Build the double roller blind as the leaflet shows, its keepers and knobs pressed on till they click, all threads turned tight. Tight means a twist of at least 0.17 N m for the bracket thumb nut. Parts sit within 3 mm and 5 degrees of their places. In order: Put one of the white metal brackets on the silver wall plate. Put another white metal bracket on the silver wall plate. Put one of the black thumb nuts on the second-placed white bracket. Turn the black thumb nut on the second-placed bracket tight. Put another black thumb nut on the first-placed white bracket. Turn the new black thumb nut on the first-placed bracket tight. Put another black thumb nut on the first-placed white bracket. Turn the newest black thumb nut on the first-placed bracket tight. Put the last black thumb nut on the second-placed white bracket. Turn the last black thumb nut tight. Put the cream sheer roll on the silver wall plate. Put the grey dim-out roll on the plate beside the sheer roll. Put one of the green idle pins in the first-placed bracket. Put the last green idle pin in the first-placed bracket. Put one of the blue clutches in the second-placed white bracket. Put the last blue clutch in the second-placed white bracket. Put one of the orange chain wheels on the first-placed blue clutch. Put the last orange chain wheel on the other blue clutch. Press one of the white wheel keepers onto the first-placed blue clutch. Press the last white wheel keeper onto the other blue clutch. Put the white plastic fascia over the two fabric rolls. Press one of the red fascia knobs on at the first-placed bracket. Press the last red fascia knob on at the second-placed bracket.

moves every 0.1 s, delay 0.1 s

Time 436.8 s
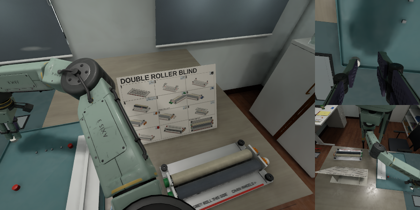C545 R353622344474596494526501403033e456554324 E502545

R472502507499514500500
R486501505500508501500
R495500503
hold
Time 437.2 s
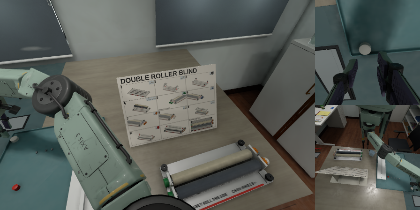C545 R345623346473596496513500401033e448558319 E502545

hold
hold
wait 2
R501500500
hold
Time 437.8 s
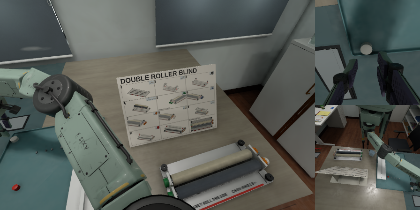C545 R345623346472596496513500401033e448557320 E502545

hold
hold
R497513501500496499500
R495526502500493499500
R495530501500494500500
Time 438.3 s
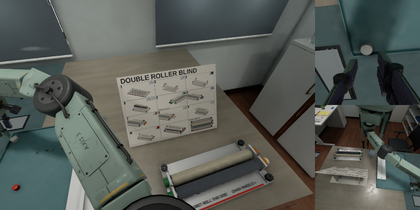C545 R345626346473596495517500401033e445562319 E502545

R497524501500496501500
R498518500
R499515500
R500509500
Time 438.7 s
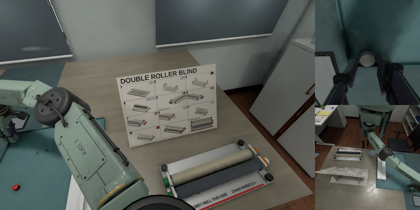C545 R344636347473596494522500402033e444567318 E502545

hold
hold
R500500500500500500467
hold
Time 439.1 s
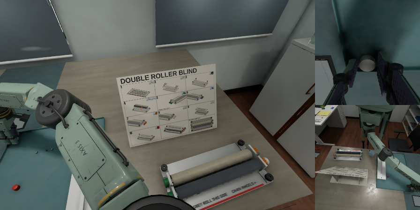C545 R344638347473596494522500402033e444567318 E502545

hold
hold
hold
hold
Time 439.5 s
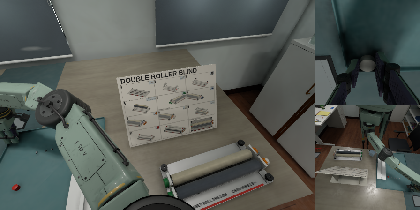C545 R344638347473596494522500402026e444567318 E502545

hold
hold
R500487500501499500500
R502476499502495500500
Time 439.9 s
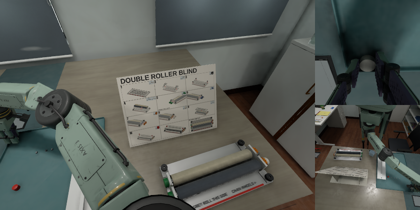C545 R344638347473596494522500402025e444566318 E502545

R508477496505483501500
R515487493508471501500
R519494492509464502500
R518496491509463502500
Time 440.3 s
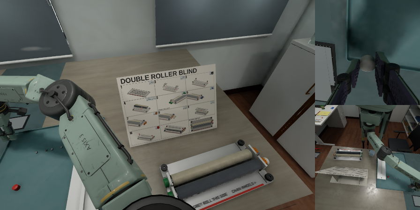C545 R348630345473596495550509414025e452560323 E502545

R518496491510462502500
R519496491510462502500e521489511
R519496492510462502500
R519497491510461502500
